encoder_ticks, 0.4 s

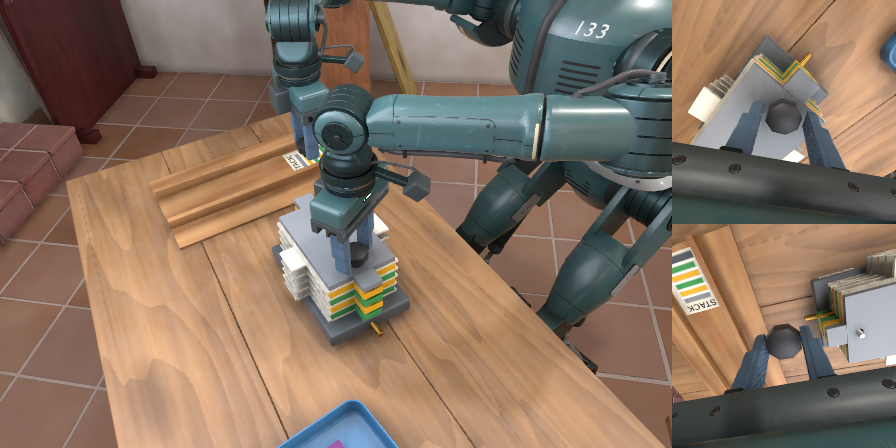R joints 101 26 -86 81 -83 100 -121, 514 -115 161, 1 -1 -100, 5 100 -1, 35. L joints 110 18 -109 68 -68 86 163, 557 109 132, 0 1 -100, 89 46 0, 45. Torso joints 245. Base. Camera 800 568 671, -32 -66 -68, -87 48 -7
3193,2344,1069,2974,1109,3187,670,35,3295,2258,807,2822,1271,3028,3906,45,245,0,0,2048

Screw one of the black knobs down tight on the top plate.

3193,2344,1069,2974,1109,3187,669,0,3295,2258,807,2823,1271,3027,3906,5,245,0,0,2048
